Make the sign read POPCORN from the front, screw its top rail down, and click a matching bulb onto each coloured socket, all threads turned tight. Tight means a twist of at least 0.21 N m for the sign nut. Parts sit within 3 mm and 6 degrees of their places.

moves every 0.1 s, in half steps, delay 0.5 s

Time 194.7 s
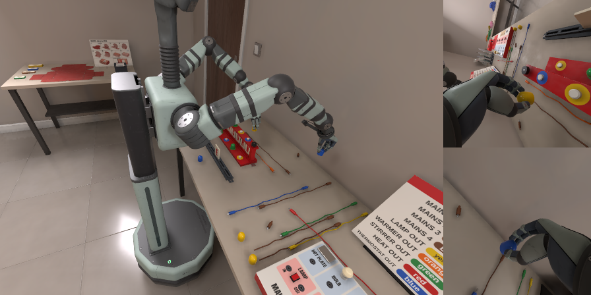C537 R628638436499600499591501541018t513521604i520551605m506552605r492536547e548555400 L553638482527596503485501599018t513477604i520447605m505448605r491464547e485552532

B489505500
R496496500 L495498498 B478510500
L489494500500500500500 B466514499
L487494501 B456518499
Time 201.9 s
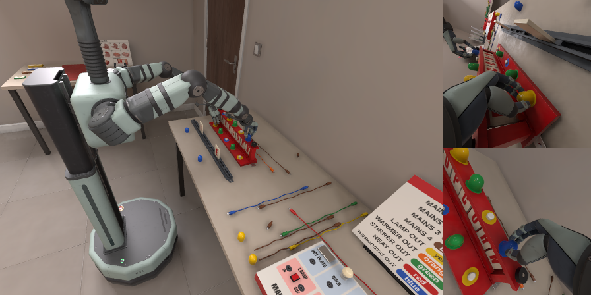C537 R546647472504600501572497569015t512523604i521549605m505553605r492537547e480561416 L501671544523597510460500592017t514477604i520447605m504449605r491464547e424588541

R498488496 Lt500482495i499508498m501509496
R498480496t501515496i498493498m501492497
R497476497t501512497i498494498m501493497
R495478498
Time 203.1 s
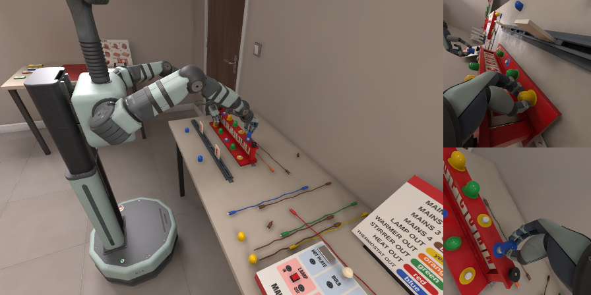C537 R546642472504600501572496569016t512522604i521550605m505553606r492537547e478558416 L501671544523597510460500592017t515477605i521447605m505448606r491464547e423587541

hold
R497498497
Rt500513496i498495498
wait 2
R497506497498500496500
R497512497498500494500
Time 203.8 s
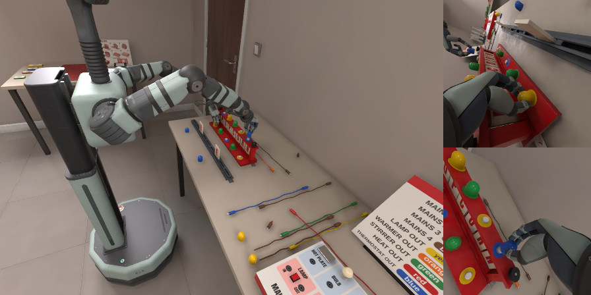C537 R546642472504600501572496569016t512522604i521550605m505553606r492537547e478557415 L501671544523597510460500592017t515477605i521447605m505448606r491464547e423587541

R497514499
R497512499499500498500
R497512497
R497510497
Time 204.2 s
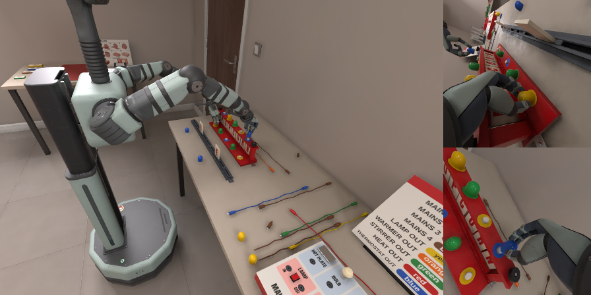C537 R546643472505600501572496569017t511523604i521551605m505553606r492537547e478557416 L501671544523597510460500592017t515477605i521447605m505448606r491464547e423587541

R498506496
R498504496
R498502496 Lt500483495i499507498m499510495
R497502497
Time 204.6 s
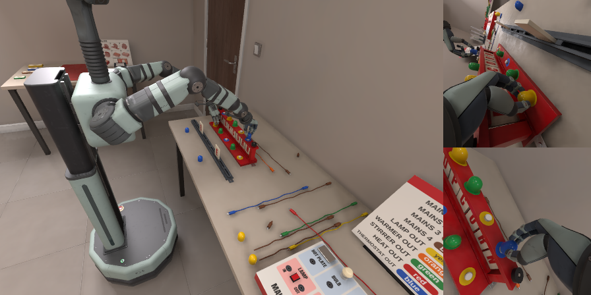C537 R546646473507600500572496569017t511523604i521551605m505553606r492537547e479559417 L501671544523597510460500592017t515477605i521447605m505448606r491464547e423587541

hold
hold
R499498498t501510498i499496499m500495498
Rt500503500i500499500m500498500
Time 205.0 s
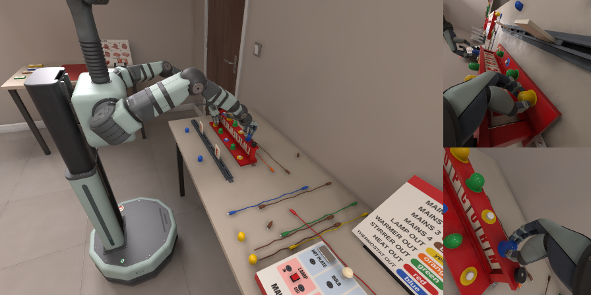C537 R546647472507600500572496569017t511523604i521551605m505553606r492537547e479560417 L501671544523597510460500592017t515477605i521447605m505448606r491464547e423587541

Rt500499500i500501500m500501500
R497498497
Ri500501500m500501500
Rt500499500i500501500m500501500
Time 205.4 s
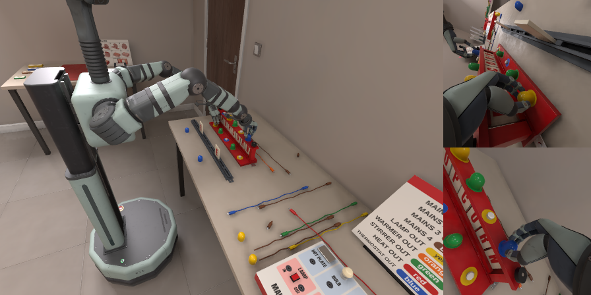C537 R546647472507600500572496569017t511522604i521551605m505553606r492537547e479560417 L500671544523597510460500592017t514477605i521447605m504449606r491464547e423588541

Rt500497500i500503500m500503500
Rt501493500i499510500m500509500r500499502 Lt502483495
Rt501491500i499512500m500510499r500498505
Rt501495500r500498506
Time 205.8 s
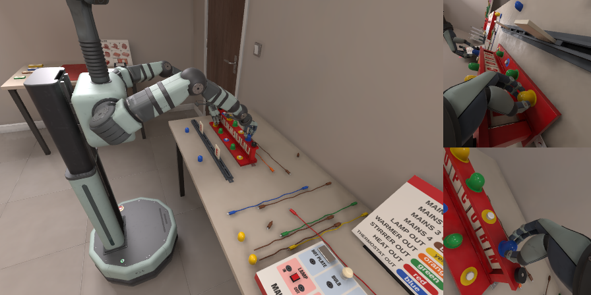C537 R546647473507600499572496569020t511521604i521552605m505554606r492537547e479560417 L500671544523597510460500592017t514477605i521447605m504449605r491464547e424588541

Rr500498506
R498498496t501505500i500496500m500497500r500499505
R500498496500500506500t501507500i500494500m500495500
R501500493499500513500
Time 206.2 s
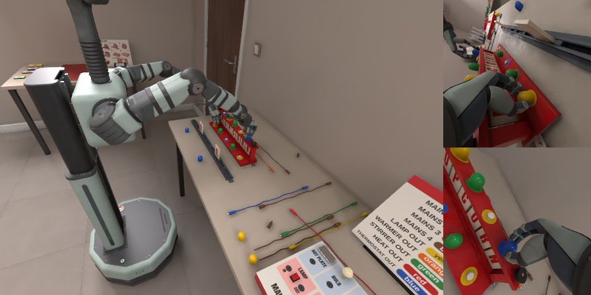C537 R546647473507600499572496569033t512515604i520560606m505562606r492536548e479560417 L501671544523597510460500592017t515477605i521447605m504449605r491464547e423588541

R501500493t500505500i500494500m500495500
Rt500504500i500494500m500495500
Ri500494500m500495500
R497498497500500500500t500504500i500494500m500495500
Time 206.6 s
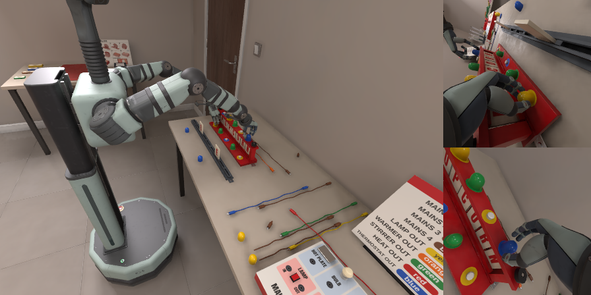C537 R546647472505600499572497569033t513516604i520561606m505562605r492534555e479560417 L500671544523597510460500592017t515477605i521447605m504449605r491464547e424588541

Rt500499500i500499499m500495500
Rm500495500
Ri499500499m500495500
Rt501508498i499494499m500499499r500500499
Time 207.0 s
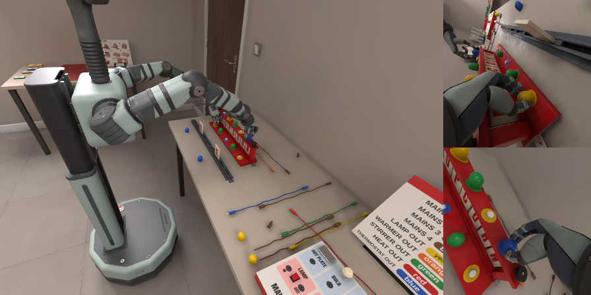C537 R547648472501600499572500569022t513521604i520555606m505556605r492534556e480562417 L501671544523597510460500592017t515477605i521447605m504449605r491464547e423587541

Rt501513498i499492499m500496498r500500497
hold
Rt501512498i499492498m500495498
Rt501512497m500494497r500500498
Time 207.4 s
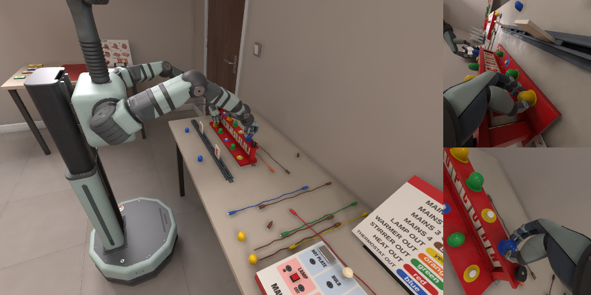C537 R547648472501600499572500569021t513520605i520554605m505552606r492534556e480562417 L501671544523597510460500592017t515477605i521447605m504449605r491464547e424587541

Rt502515496i498490497m500493497r500500498
Rt503523492i497486495m500489495r500500498
Rt503526490i497485494m499488494r500500498
R497506497t503528489i497483493m499486493r500500498
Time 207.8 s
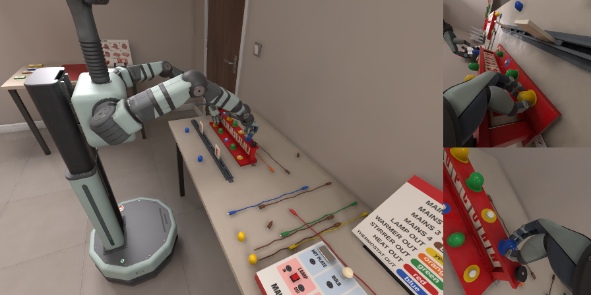C537 R547648472501600499572500569018t512522605i521553606m505553605r492534553e480562417 L501671544523597510460500592017t515477605i521447605m504449605r491464547e424588541

R496512495r500500498
R496520495t504530488i497482493m500485493r500501498
R495526493t505533485i497481492m500484492
R495532493
R495538493i496482493r500501499
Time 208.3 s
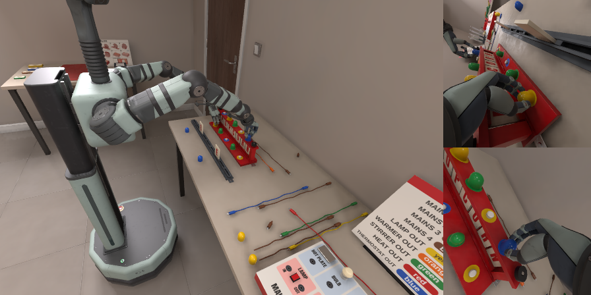C537 R547648472501600499572500569017t512523604i520552606m505552605r492534550e480562417 L501671544523597510460500592017t515477605i521447605m504449605r491464547e424588541

R492538492
hold
hold
R493516494t506531487i495484494m497485494r500501499
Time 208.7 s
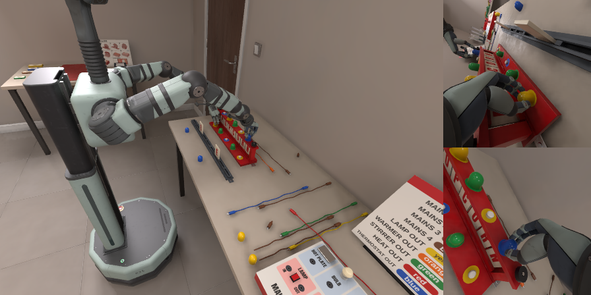C537 R547648472502600500572499569016t512523604i522551605m506552605r492535548e480563417 L500671544523597510460500592017t514477605i521447605m504449606r491464547e424588541

R496500495t505528490i495486495m497487495
R496494495t505525491i496487495m498488495 L498496496
R498492494t506523492i496488495m500489495
Rt506521493m501490495
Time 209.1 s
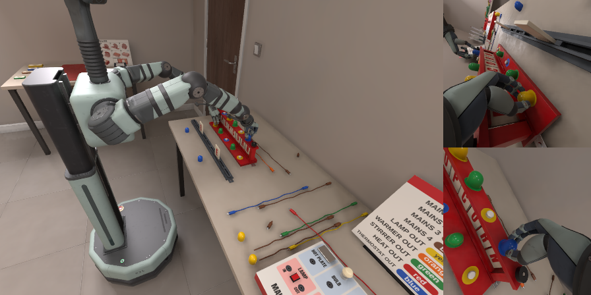C537 R547648472502600500572498569016t510523604i522550605m507553605r492535547e481563417 L500671544524597510460500592017t514477605i521447605m504448606r491464547e424588541

Rt505520494i497488496
Rt504519494m500490496
Rm499490496
Rt503514496i498491497m499493497 Lt501487496i499505498m500507497
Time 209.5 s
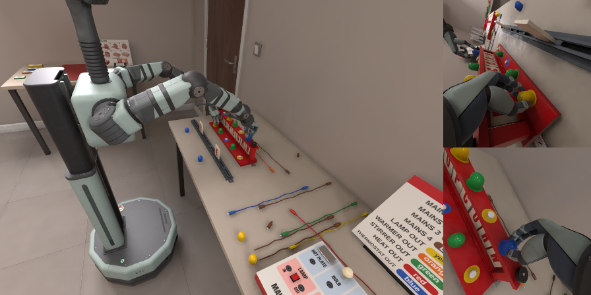C537 R546648472500600499572501569016t509523604i521551606m504553606r492536547e480562417 L501671544523597510460500592017t515477605i521447605m504449605r491464547e424588541

R498498496t501505499i499497499m500497499 L496500495t500495499i500502499m500502499
R498500496t500499500i499500500m501500500 L496502495t500501500i500499500m500499500
Ri500501500m501501500
Rt500499500i500501500m500501500 L497502497t500501500i500499500m500499500
Rm500501500 Li500499500m500499500
R498496496t501497500i499503500m500503500 L498498496t501502500i500496500m500497500
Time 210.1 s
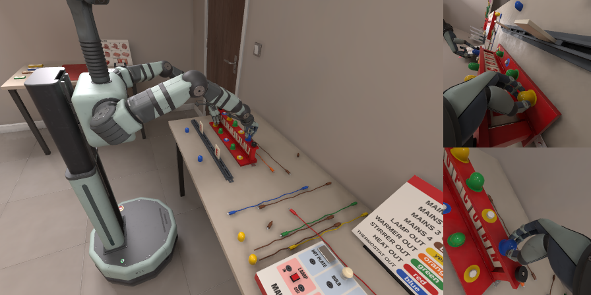C537 R547648472500600499572500569017t510523604i521552606m505553606r492536547e480562417 L501671544523597510460500592018t515478605i521446605m504449605r491464547e423587541

R498478496t501494500i500508499m500507499r500499502 L497488497t500506500i500493500m500491500r500501502
R497456493t502492500i500512498m500509499r500498505 L494476496t499510499i499491500m501487499r500501504
R495452474t502491500i499512499m499510499r500498506 L491466495t498511500i499490500m501487500r500501504
R493462451499500498500t502490500i499510500m499510500r500498506 L489462494t499510500i499489500m501489500r501501505
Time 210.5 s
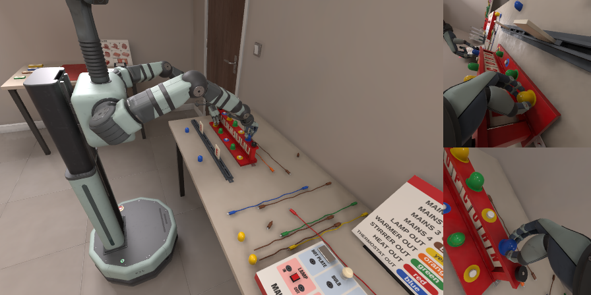C537 R547648472501600499572500569021t509521604i521554606m506555606r492536547e480562417 L500672544523597510460500592021t514480605i521445605m504447606r491464547e424588541

R494476424497500497500i499507500m500508500r500499504 L483460490500498500500t499505500r501501504e479468511
R494488403497500497500m500505500r500500503 L472462486500496500500r500501504
R493496395497500497500 L462464481500496500500r500501502
R492502393497500497500 L454464478500496500500
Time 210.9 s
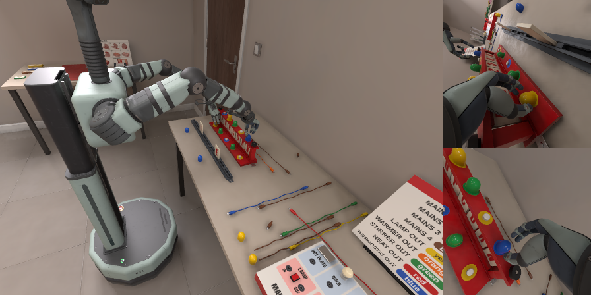C537 R546641470501600499572500569038t511514604i521565605m506564605r492534551e479557414 L500668544523597510460500592040t514488604i521436605m505435605r491465550e422584542

R494506392497500497500 L447468477500496500500
R493508390494500496500e500490437 L445472477500494500500
R494510392494500496500 L444476476500494500500
R492514393494500496500 L442480475500494500500
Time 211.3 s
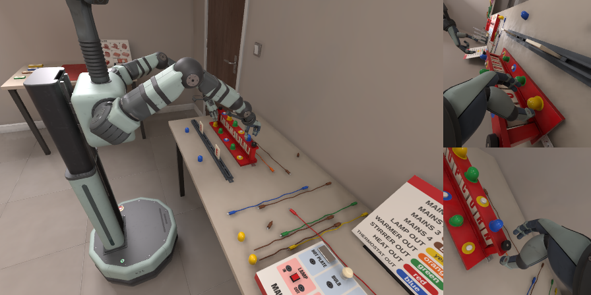C537 R545638451503600497572500569052t512507604i520572605m505571605r492534555e477548403 L494660542523597511458500591052t513493605i520428605m505429605r491466555e416575545

R493516395496500495500 L442484475500494500500
R493516395496500495500 L442488475500494500500
R493516395494500496500 L442494475500494500500
R493518395494500496500 L442502475499496498500e452498514
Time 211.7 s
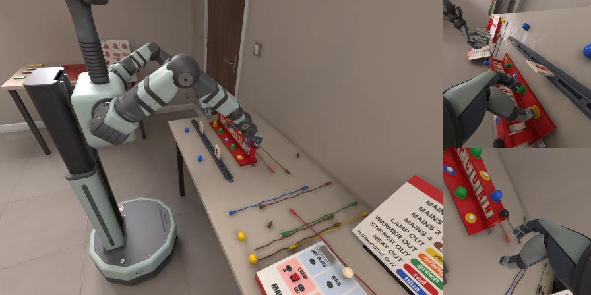C537 R544640428505600493572501569052t512507604i520572605m505572605r492534555e476544389 L483654537523597512454500589052t513493605i520428605m505429605r492466555e405565549

R494518396496500495500 L442510475500496500500e454506515
R492520397496500495500 L445518477500494500500
R492522397494500496500 L453528481
R494524396494500496500 L461536484500496500500
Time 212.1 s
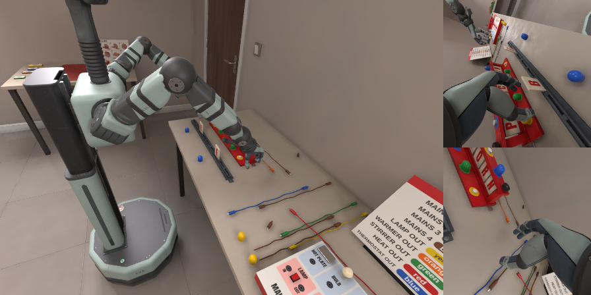C537 R542644405509599490572501569052t512507604i520572605m505572605r492534555e475544377 L471651531523597513450500587052t513493605i520428605m505429605r492466555e393560551

R494524396496500495500 L474542489500496500500
R494524396497500497500 L482546492
R494526398497500497500 L490540496500498500500
R492528399496500495500 L496530500
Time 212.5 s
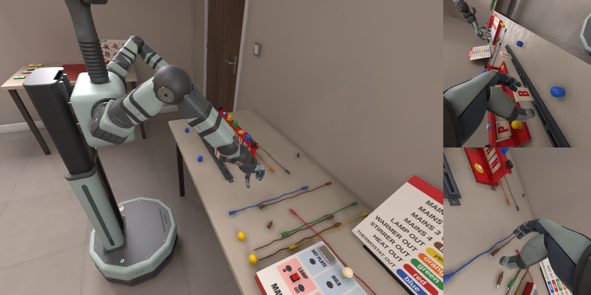C537 R541648382512598486572501569052t512507604i520572605m505572605r492534555e473547365 L459655527523596514447501585052t513493605i520428605m505429605r492466555e384562554

R492528399496500495500 L498516501
R492530399496500495500
R492534404497500497500
R493536412497500497500
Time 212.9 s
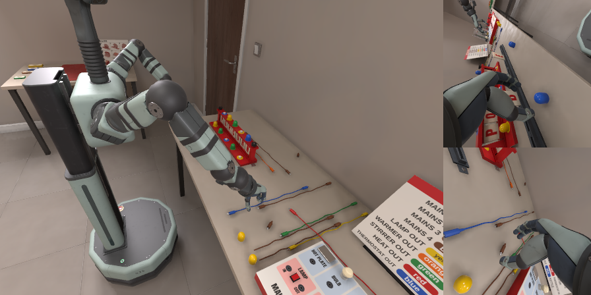C537 R540654360514598484572501569052t512507604i520572605m505572605r492534555e472553354 L455665525522596514445501583052t513493605i520428605m505429605r492466555e385567555

R495536435497500497500
R496534460
R498518484
R497504497
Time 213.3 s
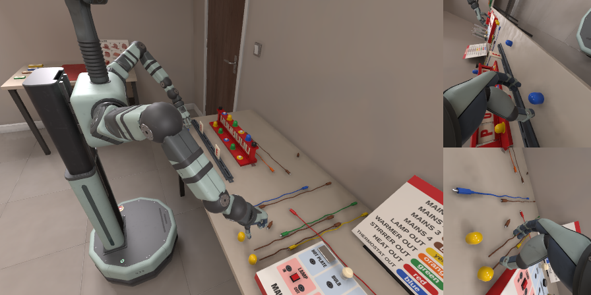C537 R538661338517597481572501570052t512507604i520572605m505572605r492534555e470562344 L455667525522596514445501583052t513493605i520428605m505429605r492466555e386568556

hold
hold
hold
hold
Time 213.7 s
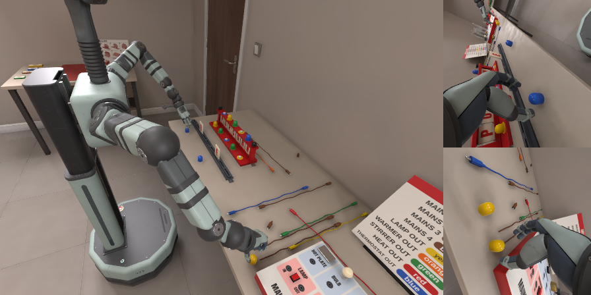C537 R538668328518596480572501570052t512507604i520572605m505572605r492534555e470571339 L455667525522596514445500583052t513493605i520428605m505429605r492466555e386568556

R500496504
L496500502
hold
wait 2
R496506502t500505500i500496500m500497500 L499506503t500496500i500503500m500504500
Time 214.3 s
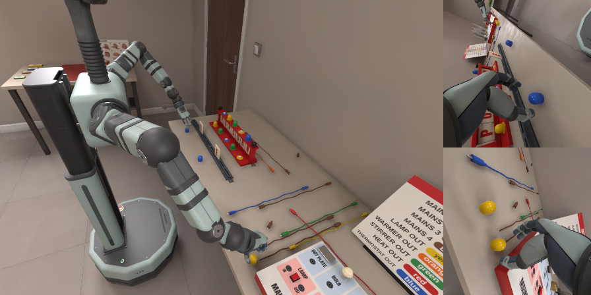C537 R538668328518596480572501570052t512507604i520572605m505572605r492534555e470571339 L455667525522596514445500583052t513493605i520428605m505429605r492466555e386568556

R494514502t500506500i500494500m500495500 L499516503499498498500t500495500i500505500m500505500
R494524502e499520492 L500524500t500495500m500505500
R494528502t500505500i500495500m500495500 L500528500t500495500i500505500m500505500
R496526502t500504500i500495500m500495500 L498528501t500496500i500505500m500505500
R496520502t500504500i500495500m500495500 L498522501501500497500t500496500i500505500m500505500
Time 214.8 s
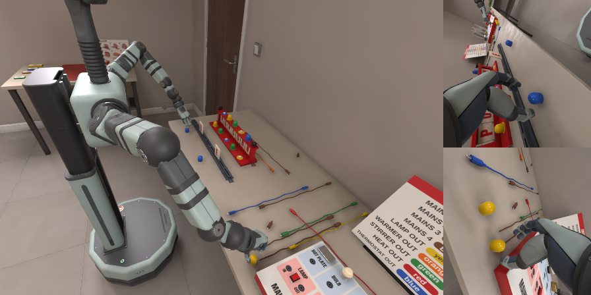C537 R538668329518596480572501570052t512507604i520572605m505572605r492534555e470571339 L455667525522596514445501583052t513493605i520428605m505429605r492466555e387569556

R498510501t500504500i500496500m500495500 Lt500496500i500505500m500505500
Rt500504500i500496500m500495500 Lt500496500i500505500m500505500
Rt500504500i500496500m500495500 Lt500496500i500505500m500505500
R497498503t500504500i500496500m500495500 Lt500496500i500505500m500506500
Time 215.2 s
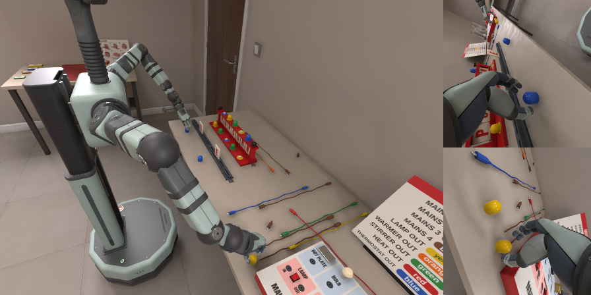C537 R537673329518596480572501570040t512513604i520565605m505566605r492534555e470576338 L455672525523596514444501583040t513487605i520434605m505435605r492466555e389572556

Rt500504500i500496500m500495500 L498500501t499496500i500505500m500506500
Rt500504500i500496500m500495500 Lt499495500i500506500m500506500
Rt500504500i500496500m500495500 Lt500495500i500506500m500506500
R497494503t500499500i500496500m500500499 L498496501t500500499i500506500m500501500
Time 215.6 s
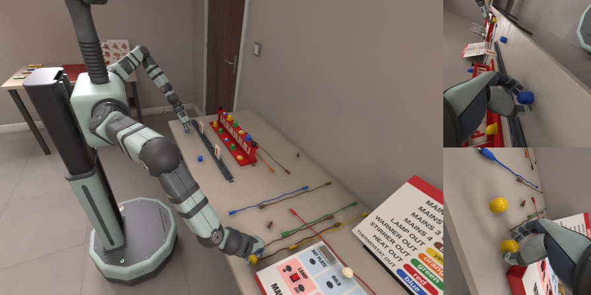C537 R537676329518596480572501570030t513518604i520560605m505560605r492534555e470577338 L455675525524596515444501583030t513483605i520440605m505441605r492466555e390573556

R497476508499496498500t500499500i500496501m500501500 L498486501t501494498i499502499m500503498
R499458518499492498500i500496500 L498472501t501487497i499504498m500505497r500500498
R496452547500488500500i500495500 L499454498500502500500t502482496i498505498m500507497
R495454576500484500500i500493500 L506444498t501486497i499505498m500505498r500500497
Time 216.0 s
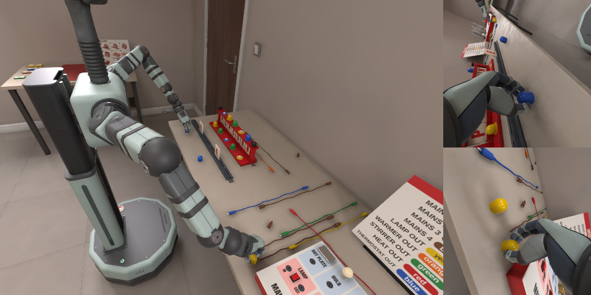C537 R537676330518596480572501570022t513521605i520555605m505555606r492534555e470577338 L455675525524596515444501583021t512480605i520446606m505447606r492466555e390574556

R495460597500478500500t500505499i499498499m500498499 L516440496500504500500i499506498m500506498
R496470606500474500500t501510498i499497498m500496498r500500499 L525440492i499507498r500500498e504468488
R495476608500472500500t501512497m500496498r500500497 L538444486500504500500m500507497r500500498e518472486
R494480609501472502500i499496499m500496499 L546452481500504500500t501487497r500500498e532478484
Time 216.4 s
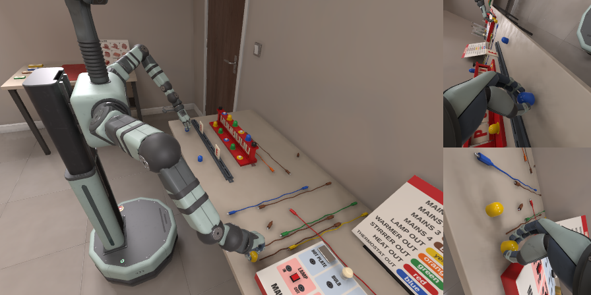C537 R537670333520596480569501572021t513519605i520551606m505556606r492534555e471570340 L455670525524596515444501583019t513479604i520447605m505448605r492466554e387570556

R494484609501470502500t501511498i499495499 L552462480500506500500r500500498
R494488611500468500500t501512497i498493497m500494498r500500498 L559472480500506500500t501486496i499507498r500499498
R495490608500468500500i499493497r500500498e519492546 L562480476500504500500t501485496r500499498
R494490609500468500500t501512497i499492498m499493498r500500498e517494547 L562486476500504500500m499508497
